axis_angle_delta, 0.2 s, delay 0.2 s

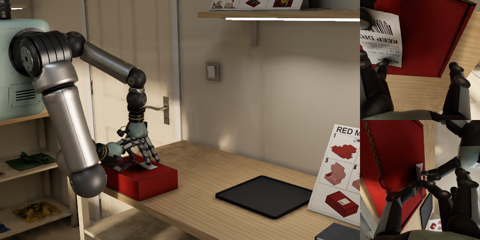R 480 2 116, 88 16 -44, 45 0 90, 0, tips 0 -5 143, 23 79 145, 0 6 146, -23 78 145. L 555 79 98, -1 10 -99, -10 99 10, 126, tips 0 75 145, 23 -103 129, 0 -75 146, -23 -102 130. Base. Camera -490 -1429 685, 63 74 -24, 76 -65 -3

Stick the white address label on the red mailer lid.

right position: 0.1 0.0 0.0; rotation: 0.09 0.58 0.81 0.1; thumb: 0.0 1.2 -0.6; index: 0.0 0.1 0.0; middle: 0.0 -3.4 -2.5; ring: 0.0 0.0 0.0
left position: -0.1 0.1 -0.8; rotation: 0.95 0.27 0.18 0.7; thumb: 0.0 0.0 0.0; index: 0.0 0.0 0.0; middle: 0.0 0.1 0.0; ring: 0.0 -0.2 -0.2
base: 0.0 0.0 0.0
